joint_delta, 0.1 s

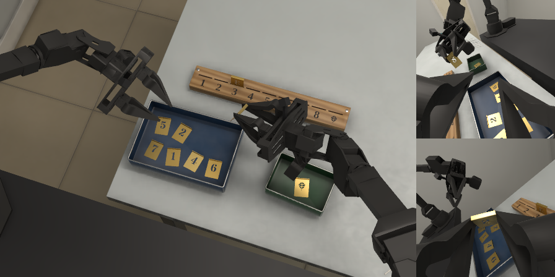R joints 36 20 111 -69 -45 -112, 407 -51 173, 18 95 -27, 90 -26 -35, 29. L joints 28 18 105 76 68 28, 362 103 184, -26 -89 -39, -74 44 -51, 37. Camera -56 -220 1297, 32 18 -93, 33 -94 -7

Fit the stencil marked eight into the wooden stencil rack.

R501473537577566452490 L486465546487485560506
